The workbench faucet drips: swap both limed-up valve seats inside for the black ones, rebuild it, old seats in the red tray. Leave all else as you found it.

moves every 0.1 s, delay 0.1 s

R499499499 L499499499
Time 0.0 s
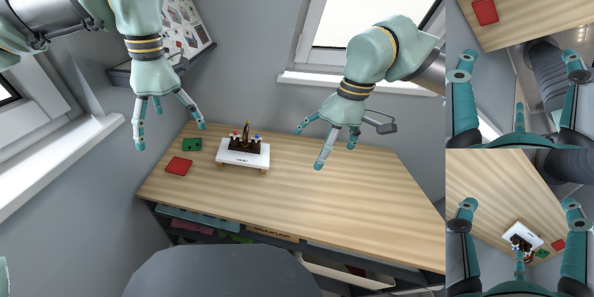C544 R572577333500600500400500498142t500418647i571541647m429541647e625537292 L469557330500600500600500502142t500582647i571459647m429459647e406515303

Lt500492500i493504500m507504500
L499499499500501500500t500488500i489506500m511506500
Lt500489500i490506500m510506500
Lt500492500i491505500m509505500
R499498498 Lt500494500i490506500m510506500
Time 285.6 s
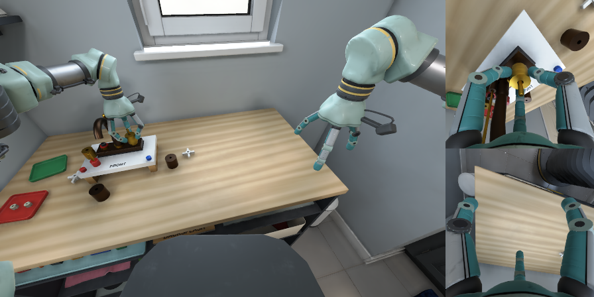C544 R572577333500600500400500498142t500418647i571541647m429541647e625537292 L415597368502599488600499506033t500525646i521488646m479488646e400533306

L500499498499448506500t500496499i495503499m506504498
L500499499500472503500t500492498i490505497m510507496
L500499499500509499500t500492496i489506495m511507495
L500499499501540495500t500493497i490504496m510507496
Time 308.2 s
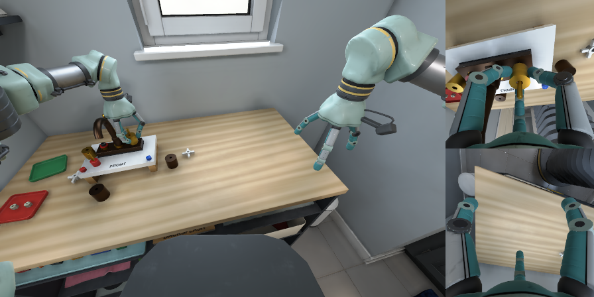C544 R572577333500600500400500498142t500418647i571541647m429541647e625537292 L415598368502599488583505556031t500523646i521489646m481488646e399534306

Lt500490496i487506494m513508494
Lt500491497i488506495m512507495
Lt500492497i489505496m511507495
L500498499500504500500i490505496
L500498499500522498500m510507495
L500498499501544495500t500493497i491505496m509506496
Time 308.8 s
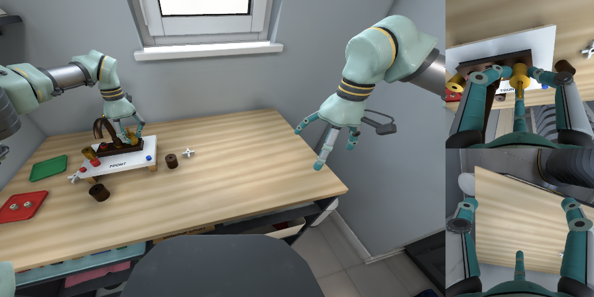C544 R572577333500600500400500498142t500418647i571541647m429541647e625537292 L415598368502599488584505555031t500524646i521489646m480488646e399534306

L500498498501562493500
L500498498501565492500t500495498i494504497m508503497
L501498498501531496500t500498499i498501499m503501499
L501498498500488501500t500501500i501500500m500499500
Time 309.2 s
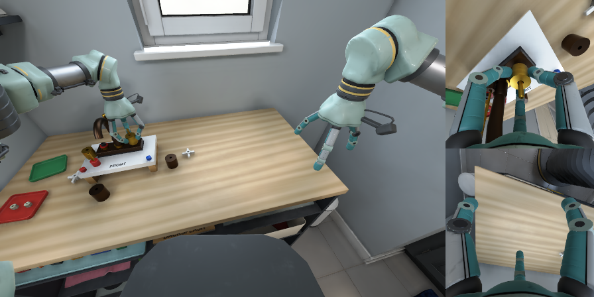C544 R572577333500600500400500498142t500418647i571541647m429541647e625537292 L415598368501599488600498497032t500524646i521488646m479489646e400533306

L501498498499452506500t500502500i502499500m498499500
L500499499499436507500t500499500i499501500m503501499e502508503
L500499499499448506500t500493498i491505497m509505496
L500499499500472503500t500488496i485508494m515508493
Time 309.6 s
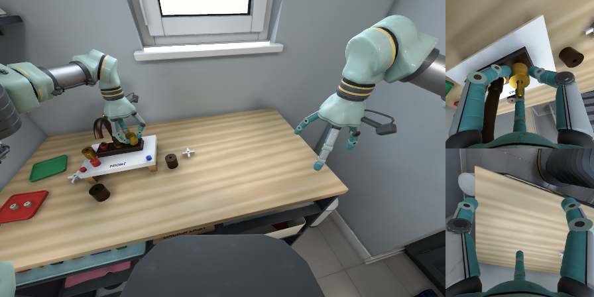C544 R572577333500600500400500498142t500418647i571541647m429541647e625537292 L415598368502599488589504546032t500524646i521488646m480488646e399534306

L500499498500509499500i487507494
L500499498501540496500t500493497i490504496m510507495
L500499498501561493500t500494498i491504497m509506497
L500499498501564492500t500496499i494503498m507504498
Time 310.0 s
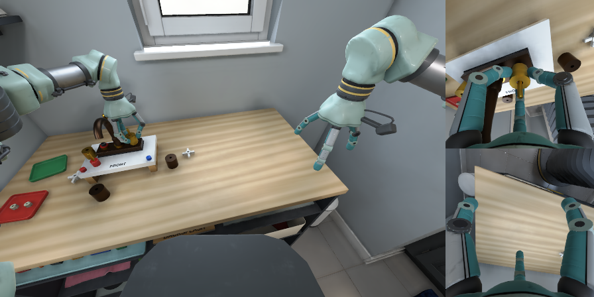C544 R572577333500600500400500498142t500418647i571541647m429541647e625537292 L415598368501599488594503534030t500523646i520488646m480489646e399534306

L500499498500531496500t500498499i498502499m503501499
L500499498500488501500t500501500i501500500m500499500
L500499498499452506500t500502500i502500500m499498500
L500499498499436508500t500499500i499500500m501500500
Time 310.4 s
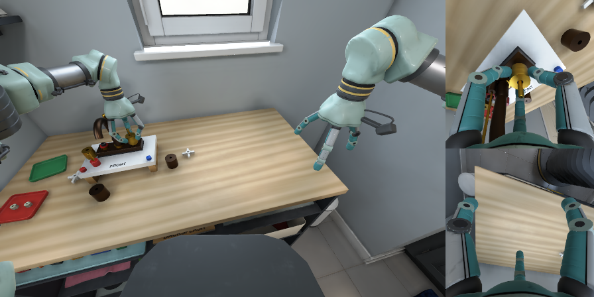C544 R572577333500600500400500498142t500418647i571541647m429541647e625537292 L415598368502599488599500514034t500525646i522488646m479487646e399534306

L500499499499448506500t500495499i494502499m505505498
L500499499500472503500t500491497i489505496m510507496
L500499499501508499500t500491496i488505495m511507495
L500499498501540495500t500493497i491504496m509506496
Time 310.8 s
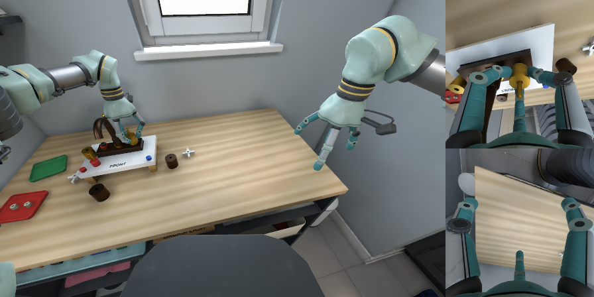C544 R572577333500600500400500498142t500418647i571541647m429541647e625537292 L415598368502599488586505551030t500523646i520488646m480488646e399534306

L500498498501561493500t500495498i493504497m508504497
L500498498501564492500t500496499i495503498m506502498
L500498498501531496500t500498499i498501499m502501499
L500498498500488501500t500500499i501500500m499500500
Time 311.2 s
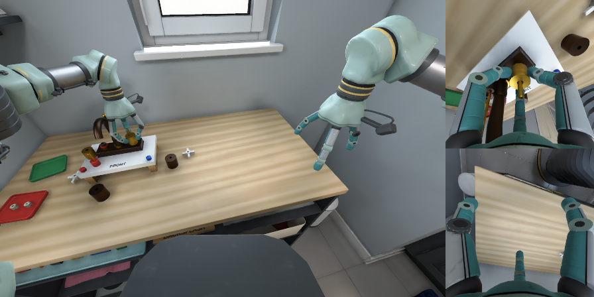C544 R572577333500600500400500498142t500418647i571541647m429541647e625537292 L415598368502599488600498501031t500524646i520488646m479489646e399533306

L500499498499452506500t500502500i502499500m498499500
L500499498499436508500t500499500i500501500m501500500
L500499499499448507500t500496499i494503498m507503498
L500499499500472504500t500491497i489506496m511506495
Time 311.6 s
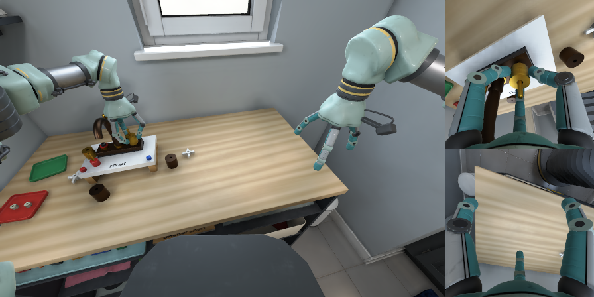C544 R572577333500600500400500498142t500418647i571541647m429541647e625537292 L415598368501599488589504546033t500524646i521488646m479488646e399534306

L500499499500509499500t500488496i485507494m514509493
L500499499501540495500t500489496
L500499498501561492500
L500498498501564492500t500492497i491505496m510506496
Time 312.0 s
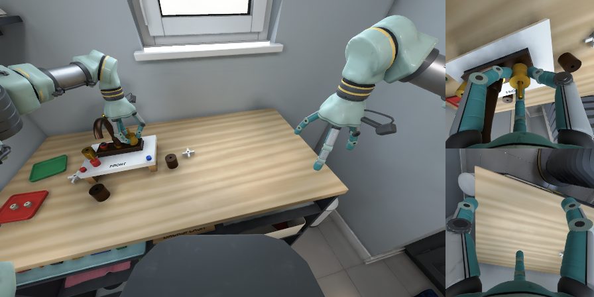C544 R572577333500600500400500498142t500418647i571541647m429541647e625537292 L415598368501599488597502525030t500523646i519487645m480489646e399534306

L500498498501530496500t500497499i497502499m504502499
L500499498500488501500t500501500i501500500m500499500
L500499498499452506500t500502500i502499500m499498500
L500499498499437508500t500499500i501501501m500499500
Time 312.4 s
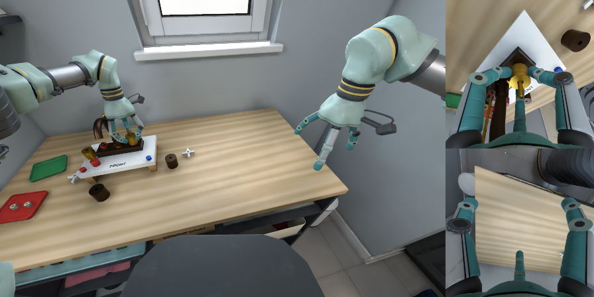C544 R572577333500600500400500498142t500418647i571541647m429541647e625537292 L415598368502599488599500514034t500525646i521487646m479488646e399533306

L500499499499448506500t500497499i497502499m504503499
L500499499500472503500t500491497i490506496m510506496
L500499498500508499500t500487495i484508493m516510493
L500499498501539495500t500492497i489505496m510507495
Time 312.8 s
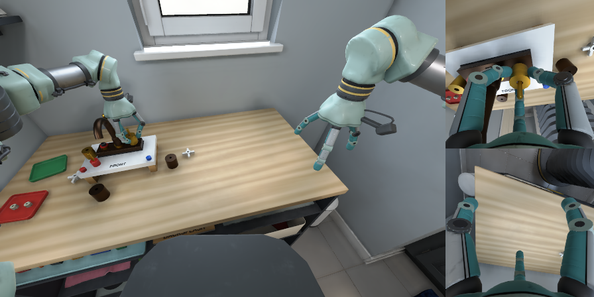C544 R572577333500600500400500498142t500418647i571541647m429541647e625537292 L415598368502599488586505551030t500523646i520489646m480488646e399534306

L500498498501561493500t500494498i491504497m509506496
L501498498501565492500t500495498i494503498m507503497
L501498498501531496500t500498499i498501499m502501499
L501499498500488501500t500501500i501500500m500499500
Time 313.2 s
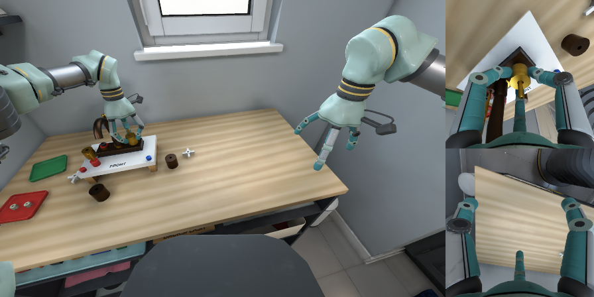C544 R572577333500600500400500498142t500418647i571541647m429541647e625537292 L415598368501599488600498496032t500524646i520488646m479488646e399533306

L500499498499452506500t500502500i502500500m499499500
L500499498499436508500t500499500i500501500m501501500
L500499499499448506500t500495498i494503498m505504498
L500499499500472503500t500491497i489505496m510506496
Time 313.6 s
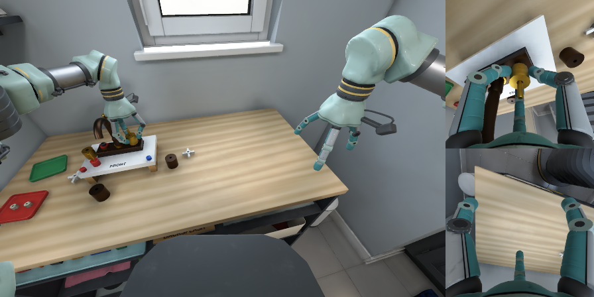C544 R572577333500600500400500498142t500418647i571541647m429541647e625537292 L415598368501599488592503539034t500525646i523488646m479487646e399534306

L500499498500508499500t500491497i488506495m512507495
L500499498501540495500m511507495
L500498498501561493500t500493497i490505496m510506495
L500498498501565492500t500495498i493503497m507504497
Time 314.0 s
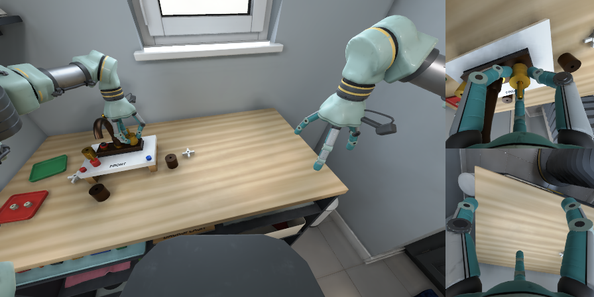C544 R572577333500600500400500498142t500418647i571541647m429541647e625537292 L415598368502599488597501526031t500523646i521489646m480488646e399534306

L500498498501531497500t500498499i498501499m502501499
L500498498500488501500t500501500i501500500m499499500
L500499498499451506500t500502500i502499500m498499500
L500499498499436507500t500499500i499499500m501501500
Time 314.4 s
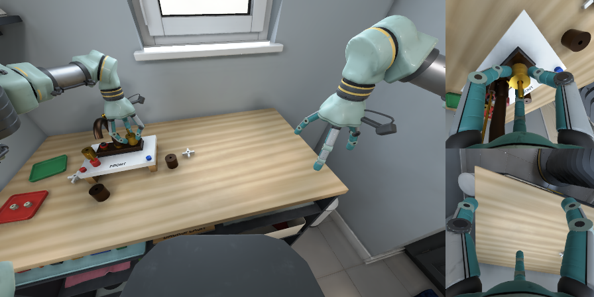C544 R572577333500600500400500498142t500418647i571541647m429541647e625537292 L415598368502599488599500514034t500525646i523488646m479487646e399533306

L500499499499448506500t500495499i494502499m506504498
L500499499t500491497i489505496m511506496
Lt500488495i485508493m514508493
Lt500492497i490505496m510506496
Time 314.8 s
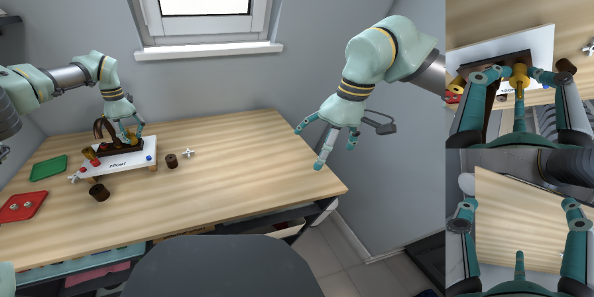C544 R572577333500600500400500498142t500418647i571541647m429541647e625537292 L415598368502599488584505554031t500523646i521489646m480488646e399534306

Lt500494498i491504497m508506497
hold
hold
L500499498500522498500t500494498i492504497m507506497
L500499498501545495500t500495498i493503497m506505497
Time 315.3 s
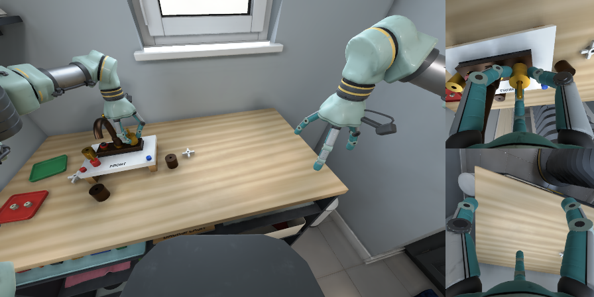C544 R572577333500600500400500498142t500418647i571541647m429541647e625537292 L415598368502599488583505556031t500523646i521489646m480488646e399534306

L500499498501564492500
L500499498501566492500t500496499i496503498m505503498
L500499498501531496500t500499500i499501500m502501500
L500499498500488501500t500501500i501500500m500499500
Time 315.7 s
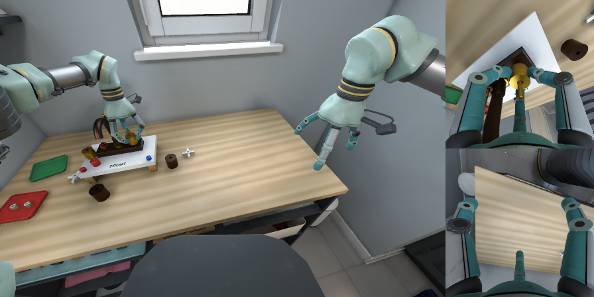C544 R572577333500600500400500498142t500418647i571541647m429541647e625537292 L415598368501599488600499501032t500524646i521488646m479489646e399533306

L500499498499452506500t500502499i502499500m498499500
L500499499499436508500t500499500i499500501m500499500
L500499499499448506500t500496499i496501499m504502498
L500499499500472503500t500491498i490505497m510506496
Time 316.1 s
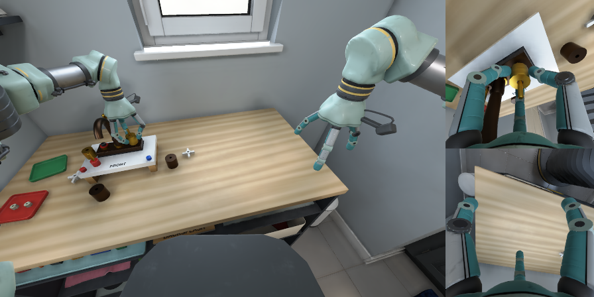C544 R572577333500600500400500498142t500418647i571541647m429541647e625537292 L415598368501599488592504539035t500525646i522488646m478487646e399534306

L500499498500509499500t500487495i485508493m516510493
L500498498501540495500m515510493
L500498498501561493500t500490496i488506495m512508495
L500498498501564492500t500493498i492504497m508505497
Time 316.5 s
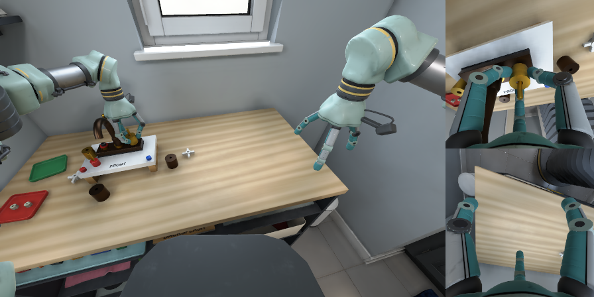C544 R572577333500600500400500498142t500418647i571541647m429541647e625537292 L415598368502599488594503534030t500523646i520488646m480488646e399533306

L500498498501531496500t500498499i497502499m503502499
L500498498500488501500t500501500i501500500m500499500
L500499498500452506500t500502500i502499500m499499500
L500499498499436508500t500499500i500500501
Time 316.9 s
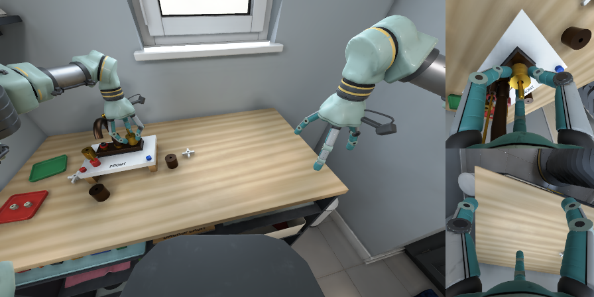C544 R572577333500600500400500498142t500418647i571541647m429541647e625537292 L415598368502599488600499506033t500525647i522488646m479487646e399533306

L500499499499448506500i499500500m501501500
L500499499500472503500t500494498i493503498m507505498
L500499499500508499500t500489496i487507495m512508495
L500499498501540495500t500490496i488507495m512508495
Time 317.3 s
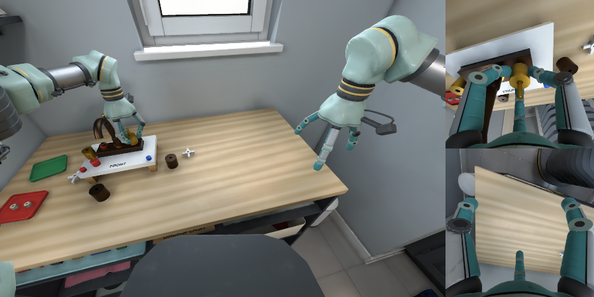C544 R572577333500600500400500498142t500418647i571541647m429541647e625537292 L415598368502599488585505552033t500524647i522488646m480488646e399534306

L500499498501561493500t500493497i491505496m509505496
L500499498501565492500t500496499i495503498m506503498
L500498498501531496500t500498499i498501499m502501499
L501498498500488501500t500501500i501500500m499499500
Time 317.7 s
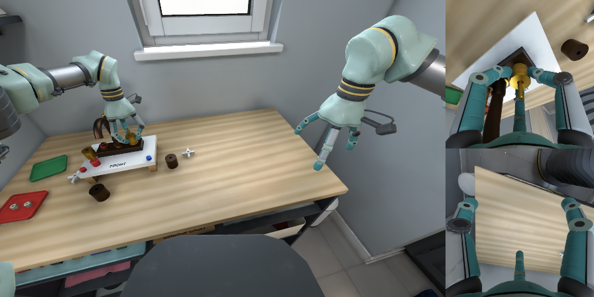C544 R572577333500600500400500498142t500418647i571541647m429541647e625537292 L415598368501599488600499500031t500524647i520488646m480489646e399533306

L501499498499451506500t500502500i502499500m498499500
L500499498499436508500t500499500i499500500m501501500
L500499499499448506500i499500500m501501500
L500499499500472503500t500494498i493503498m507504498
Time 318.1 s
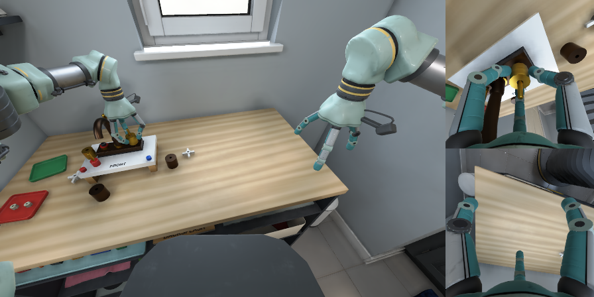C544 R572577333500600500400500498142t500418647i571541647m429541647e625537292 L415598368502599488592503540035t500525647i523488646m479488647e399534306

L500499499500509499500t500490496i487507495m512507495
L500499498501540495500m512507494
L500499498501561493500t500494497i491505496m508505496
L500498498501564492500t500496499i495503498m506503498
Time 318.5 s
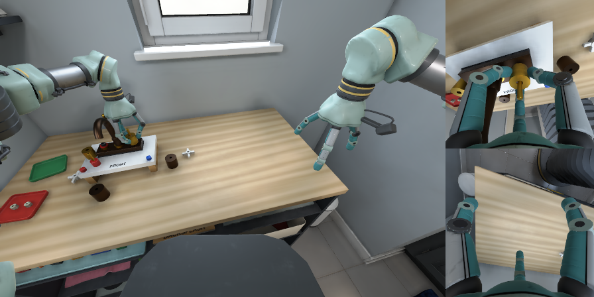C544 R572577333500600500400500498142t500418647i571541647m429541647e625537292 L415598368502599488594503534030t500523646i520488646m480489646e399533306

L500498498501530496500t500498499i498501499m502501499
L500498498500488501500t500501500i501500500m500499500
L500499498499452506500t500502500i502499500m498498500
L500499498499437508500t500499500i500500501m500499500
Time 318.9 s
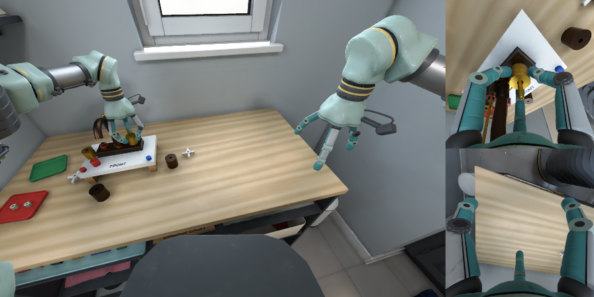C544 R572577333500600500400500498142t500418647i571541647m429541647e625537292 L415598368502599488600498501033t500524646i521488646m479488646e399533306

L500499499499448506500t500497499i496502499m504502499
L500499499500472503500t500492497i489505496m510506496
L500499499500508499500t500488495i484509492m515509493
L500499498501540495500t500489496i486507493
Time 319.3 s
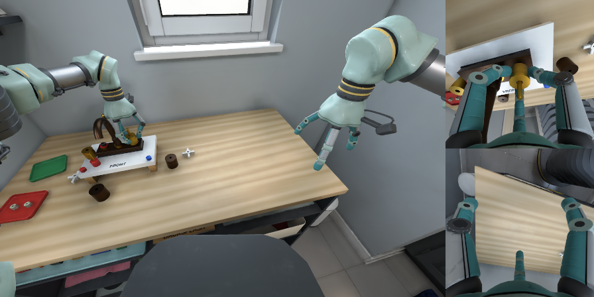C544 R572577333500600500400500498142t500418647i571541647m429541647e625537292 L415598368502599488585505553031t500524646i521489646m480488646e399534306

L500498498501561493500t500491497i488506495m512508495
L500498498501564492500t500493497i491505496m509505496
L500498498501531496500t500498499i498502499m504501499
L501498498500488501500t500501500i502501500m501498500
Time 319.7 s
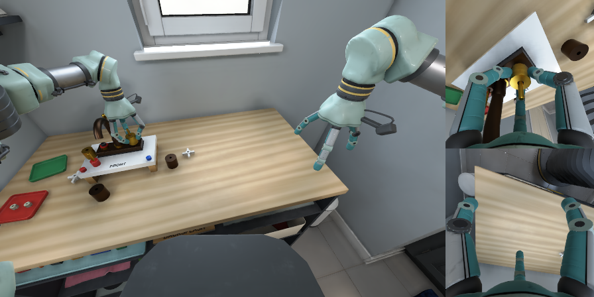C544 R572577333500600500400500498142t500418647i571541647m429541647e625537292 L415598368502599488600499501031t500524646i519486646m478491646e400533306

L500499498500452506500t500502500i503502500m500496500
L500499499499437508500t500499500i500503500m503499500
L500499499499449506500t500493498i492505497m509504497
L500499499500472503500t500489496i486508494m515508494
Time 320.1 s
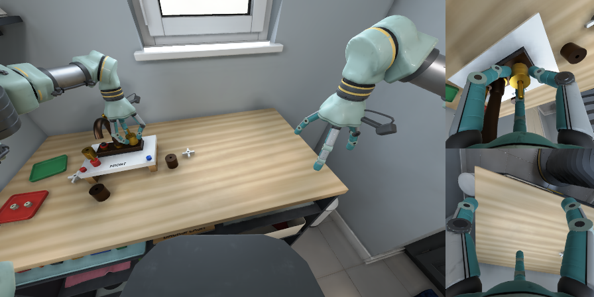C544 R572577333500600500400500498142t500418647i571541647m429541647e625537292 L415598368502599488592503540033t500525646i522488646m479488646e399534306

L500499498500508499500t500487495i484508493m516511492
L500499498501539496500t500489496i484505494m512512493
L500499499501561493500t500491497i486504495m510511494
L500499499501564492500t500493497i491503496m508507496
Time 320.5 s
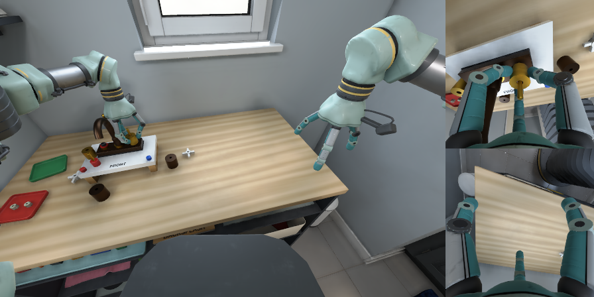C544 R572577333500600500400500498142t500418647i571541647m429541647e625537292 L415598368501599488594503534030t500524646i519488646m480490646e399533306

L501498498500531496500t500498499i499504499m505499499
L500498498500488501500t500501500i504502500m503494500
L500498498499452506500t500502500i505503500m502493500
L500499499499437508500t500499500i501504500m503498500
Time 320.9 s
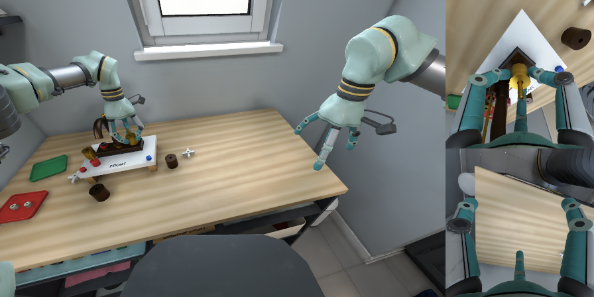C544 R572577333500600500400500498142t500418647i571541647m429541647e625537292 L415598368502599488600499507033t500525646i520485646m479490646e399533306

L500499499499449506500t500494498i494506498m508504497
L500499499500469504500t500490496i488508495m514508494
L500499498t500487495i484509493m517512491
Lt500488496i484506493m514513492
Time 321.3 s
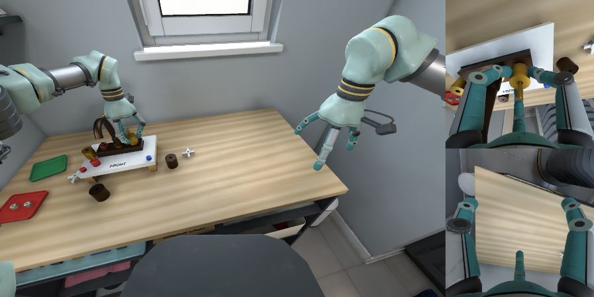C544 R572577333500600500400500498142t500418647i571541647m429541647e625537292 L415598368502599488584505554031t500524646i521490646m482486646e399534306

Lt500489496m512514493
Lt500490496i485504494m511513493
Lt500491496i486502495m510513494
Lt500492497m508513495
L500499499500503500500i487501496m507513495
L501499499500522497500
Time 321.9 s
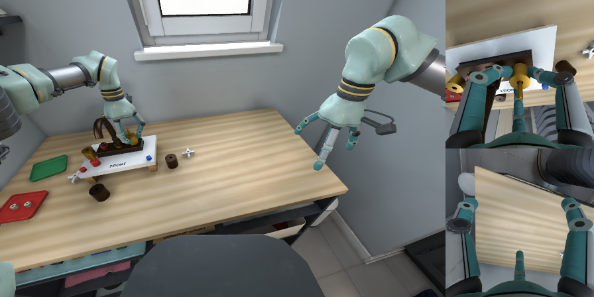C544 R572577333500600500400500498142t500418647i571541647m429541647e625537292 L415598368501599488583505556031t500524646i521489646m482486646e399534306

L501499499501544495500
L501499498501562492500t500492497i489503496
L501499498501564492500t500494498i493504497m507508496
L501499498500530496500t500498499i499503499m504500499
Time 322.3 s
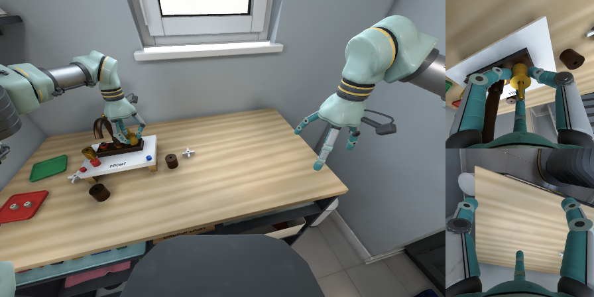C544 R572577333500600500400500498142t500418647i571541647m429541647e625537292 L415598368501599488599500516031t500524646i516484645m478492646e399533306

L501499498500488502500t500501500i503502500m502494500
L500498499499452506500t500503500i504501500m501493500
L500499499499437508500t500499500i503506500m504498499
L500499499499448506500t500494498i495509498m509504497
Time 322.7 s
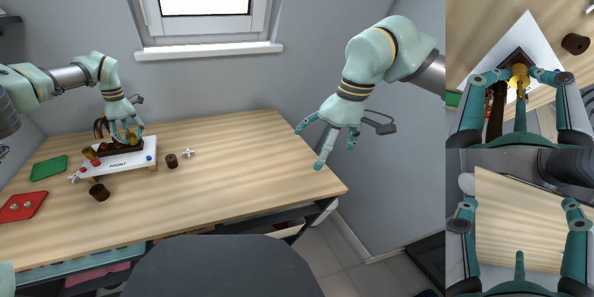C544 R572577333500600500400500498142t500418647i571541647m429541647e625537292 L415598368501599488597501523035t500526646i519483645m479488646e400533306

L500499498500472503500t500489496i488511495m514508494
L500498498501508499500t500488495i484510493m516512492
L500499499501539495500i483507492
L501498499501561493500i483506493m513513493
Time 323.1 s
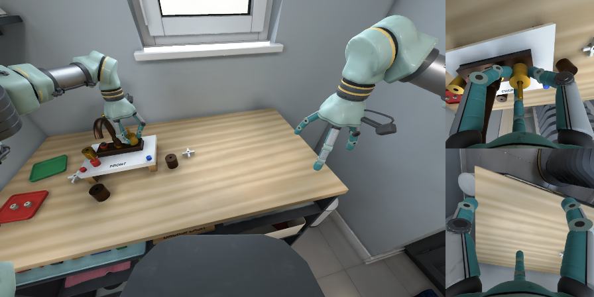C544 R572577333500600500400500498142t500418647i571541647m429541647e625537292 L415599368502599488588504547031t500524646i520488646m482487646e399533306

L501498499501564492500t500491497i489506495m511508495
L501498498500531496500t500497499i498504499m506500498
L501498498500488501500t500502500i504502501m501497500
L500499498499452506500t500503500i505502501m500495500
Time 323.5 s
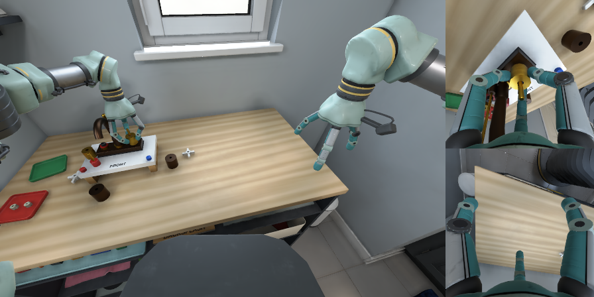C544 R572577333500600500400500498142t500418647i571541647m429541647e625537292 L415599368502599488600498497031t500524646i515482645m478494646e400533306

L500499499499437508500t500500501i502506500m504497500
L500499499499449506500t500494499i494509497m510502497
L501499498500469504500t500489497i487510494m515507494
Lt500489496i485508494m515510493
